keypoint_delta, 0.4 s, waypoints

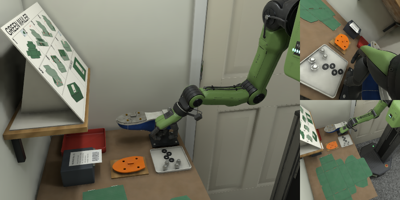R 59 651 894, -2 99 13, -98 0 -18, 19, tips 17 23 107, 17 70 108, 7 44 74, -10 40 66. Base. Camera 1494, 0 46 89, 100 0 0

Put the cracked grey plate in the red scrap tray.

R500403490477490541489490533t500500500i500500500m500500500r500500500 B500500500
